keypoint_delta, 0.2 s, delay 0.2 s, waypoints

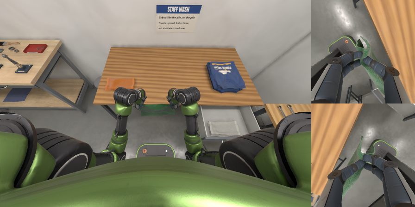R 108 621 309, 0 100 5, 58 4 -81, 0, tips 0 -6 142, 12 8 144, -12 8 145. L -95 621 309, 0 100 6, 59 -5 81, 1, tips 0 8 143, 12 -9 145, -12 -10 145. Base. Head 0 63. Camera 1663, 0 89 45, 100 0 0

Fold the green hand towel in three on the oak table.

R500520504500500502500500502t500516491i500485493m500486493 L500515505497500496503500504t500482490i500515493m500514494 B500500500 E498501
